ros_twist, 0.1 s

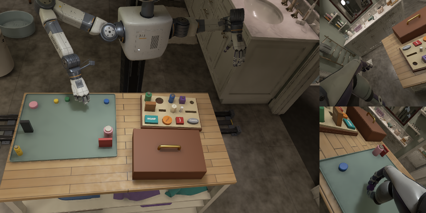R 335 -413 56, 0 0 -100, 98 20 0, 12, tips 15 31 124, 24 59 125, 7 59 125, -10 40 61, -21 40 55. L 399 392 299, 0 0 -100, -100 0 0, 96, tips 15 12 123, 21 -106 124, 4 -106 125, -13 -107 122, -28 -104 102. Base. Camera 1244 -475 1153, -55 32 -77, 33 93 15

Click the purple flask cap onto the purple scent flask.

right_twist: {linear: {x: 0.137, y: 0.186, z: 0.061}, angular: {x: -0.01, y: 0.00, z: 0.22}}
right_gripper: {position: 0.000}
right_thumb: {thumb_x: 0.000, thumb_y: 0.000, thumb_z: 0.000}
right_index: {index_x: 0.000, index_y: 0.000, index_z: 0.000}
right_middle: {middle_x: 0.000, middle_y: 0.000, middle_z: 0.000}
right_ring: {ring_x: 0.000, ring_y: 0.000, ring_z: 0.000}
right_little: {little_x: 0.000, little_y: 0.000, little_z: 0.000}
left_twist: {linear: {x: 0.000, y: 0.000, z: 0.000}, angular: {x: 0.00, y: 0.00, z: 0.00}}
left_gripper: {position: 0.096}
left_thumb: {thumb_x: 0.000, thumb_y: 0.000, thumb_z: 0.000}
left_index: {index_x: 0.000, index_y: 0.000, index_z: 0.000}
left_middle: {middle_x: 0.000, middle_y: 0.000, middle_z: 0.000}
left_ring: {ring_x: 0.000, ring_y: 0.000, ring_z: 0.000}
left_little: {little_x: 0.000, little_y: 0.000, little_z: 0.000}
cmd_vel: {linear: {x: 0.000, y: 0.000}, angular: {z: 0.00}}
